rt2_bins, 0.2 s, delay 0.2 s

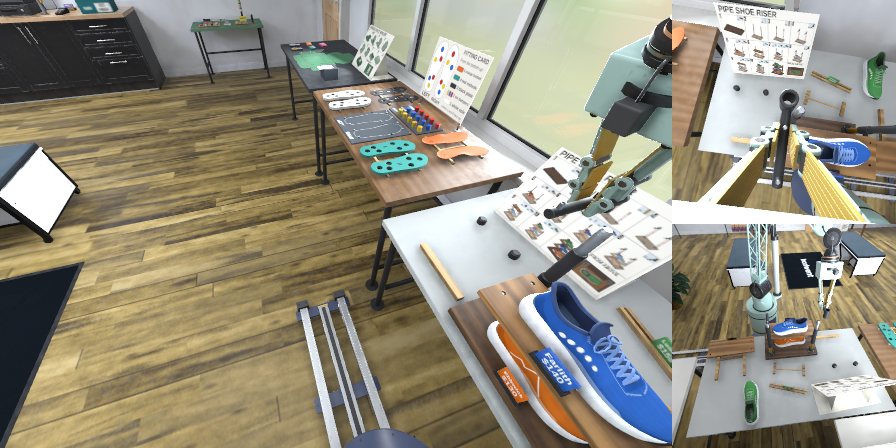R 580 97 433, 25 -18 -95, -57 -82 0, 18. Base. Head 37 48. Camera 43 258 731, 53 41 -74, 61 -80 0

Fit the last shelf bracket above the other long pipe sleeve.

0 120 116 124 128 128 128 255 128 128 128 128 128
